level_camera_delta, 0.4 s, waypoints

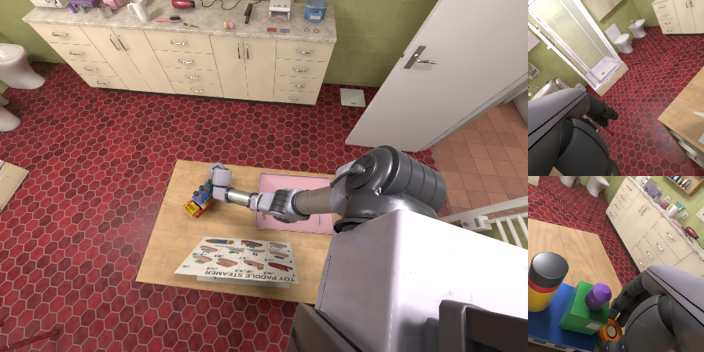R -243 903 399, 1 100 0, -59 0 81, 25, tips 14 24 124, 22 64 125, 5 64 125, -12 43 56, -28 40 51. L -181 282 -306, 0 100 0, 93 0 -35, 96, tips 15 12 123, 26 -105 124, 5 -106 125, -16 -106 122, -40 -102 103. Base. Head -69 65. Camera 980, 0 91 42, 100 0 0

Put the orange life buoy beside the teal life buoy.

R500508500500500500485t506539484i498479492m500480491r500500500l500500500 L500500500 B500500500 E500500
